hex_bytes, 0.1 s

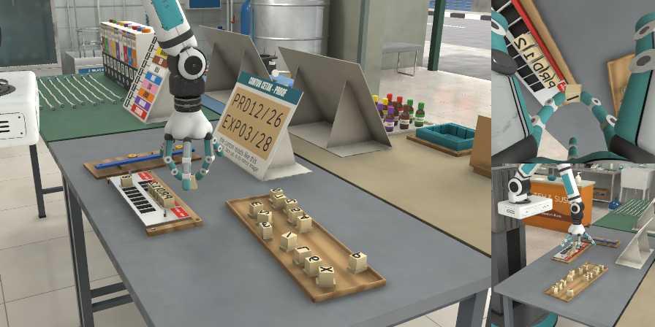R -127 432 1145, 0 100 0, 62 1 -79, 155, tips 0 -119 127, 112 -36 129, 12 16 148, -69 95 130, -20 -7 148. Base. Camera 530, 0 34 94, 100 0 0

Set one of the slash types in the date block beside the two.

7F16AE8067FF80A6F5083800800800800800800800800800800800800800800800800800800
